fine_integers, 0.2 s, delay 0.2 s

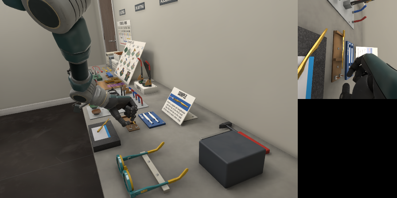R 480 -272 33, 30 -55 -78, 88 48 0, 7, tips 17 31 106, 18 62 108, 7 44 74, -10 40 66, -21 39 60. Base. Camera 130 -868 382, 55 76 -35, 79 -61 -7
47968,-27220,3290,12869,21723,-4535,693,1738,3116,10641,1812,6241,10800,667,4377,7357,-1010,4002,6579,-2101,3855,5953,0,0,0

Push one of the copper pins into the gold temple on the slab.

47654,-26442,2105,12358,20826,-5057,740,1742,3080,10617,1809,6239,10794,667,4384,7313,-1018,3991,6576,-2137,3866,5891,6,11,-1
